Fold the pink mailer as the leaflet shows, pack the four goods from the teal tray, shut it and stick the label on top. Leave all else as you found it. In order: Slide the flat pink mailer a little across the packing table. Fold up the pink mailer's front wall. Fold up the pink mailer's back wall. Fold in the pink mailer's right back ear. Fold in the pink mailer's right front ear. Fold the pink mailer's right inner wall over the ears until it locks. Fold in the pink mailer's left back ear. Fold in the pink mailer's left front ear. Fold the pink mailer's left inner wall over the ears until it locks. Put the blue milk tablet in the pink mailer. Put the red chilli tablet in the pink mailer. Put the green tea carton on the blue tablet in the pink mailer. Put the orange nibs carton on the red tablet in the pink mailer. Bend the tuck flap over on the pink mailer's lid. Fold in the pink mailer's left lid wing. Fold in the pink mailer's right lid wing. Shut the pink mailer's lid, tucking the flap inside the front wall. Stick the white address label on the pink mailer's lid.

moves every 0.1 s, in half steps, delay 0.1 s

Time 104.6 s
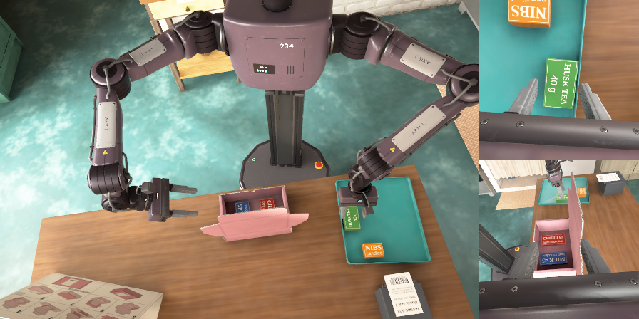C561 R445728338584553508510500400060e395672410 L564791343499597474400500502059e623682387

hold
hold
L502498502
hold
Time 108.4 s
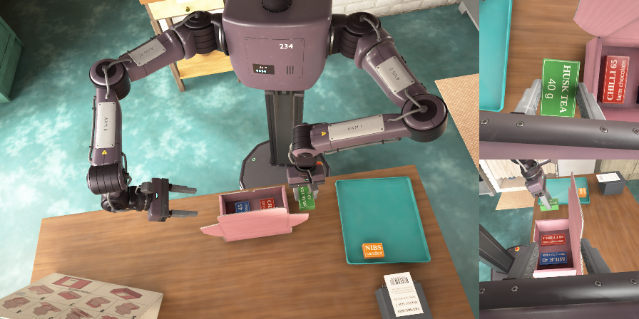C561 R445728338584553508510500400060e395672410 L520776356502596472400500494049e580677362

L398498491e389488488
L400498491e392490496
L401498489500498502500e401500505
L399498489502498502500
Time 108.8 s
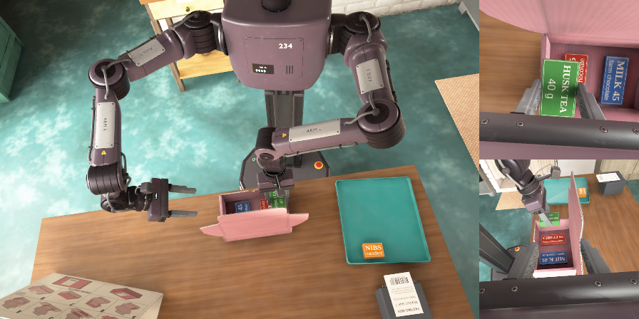C561 R444728338584553508510500400060e395672410 L497775353503596473400501492049e557675361

L401496489
L406498492502500502500
L430508496
L456512496
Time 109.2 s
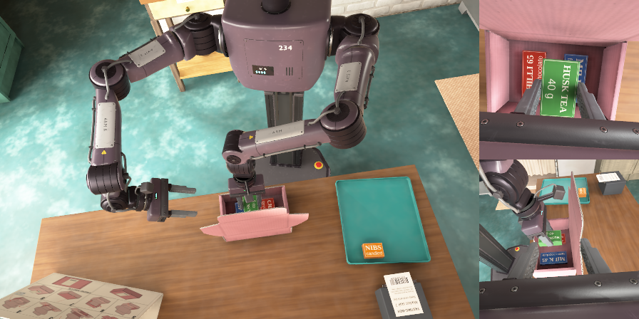C561 R444728338584553508510500400060e395673410 L475776351502597475400500491049e539679365

L482506498
hold
hold
hold
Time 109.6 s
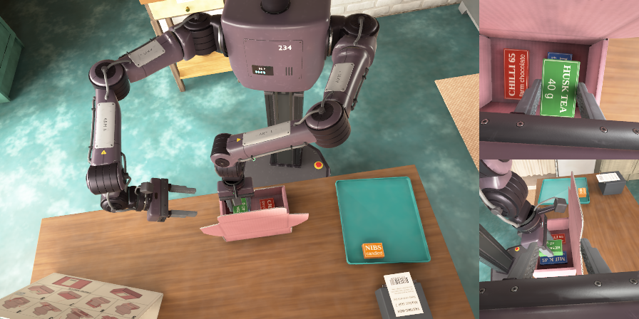C561 R444728338584553508510500400060e395673410 L471777350502597474400500491049e537680366

L502500502500498500500
hold
L502508502
L504526502
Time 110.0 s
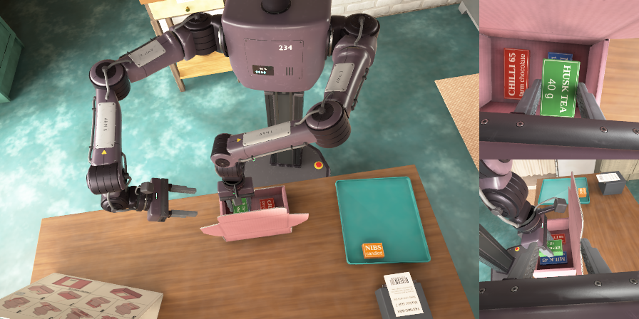C561 R444729338584553508510500400060e395673410 L471778350502597475400500491049e536681366

L504544502
L502554500
L502550500
L502534502
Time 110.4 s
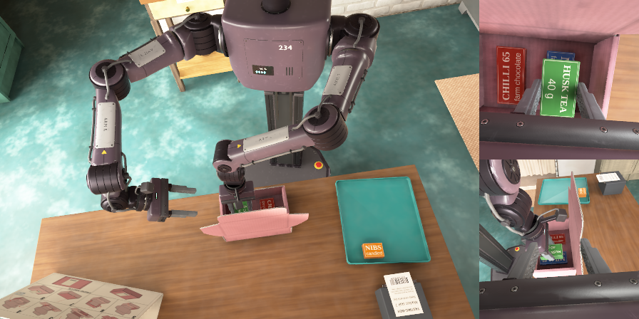C561 R444728338584553508510500400060e395673410 L471788350503597475400500490049e534687368

L502522504
L504518502
L504512500500500500515
L504506502
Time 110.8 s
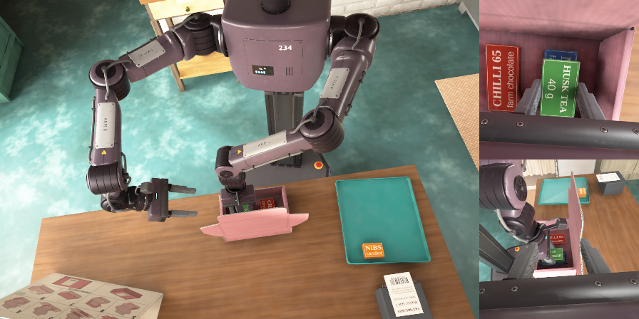C561 R444728338584553508510500400060e395673410 L471794350503597475400500491049e534690368

hold
L502498502
hold
hold
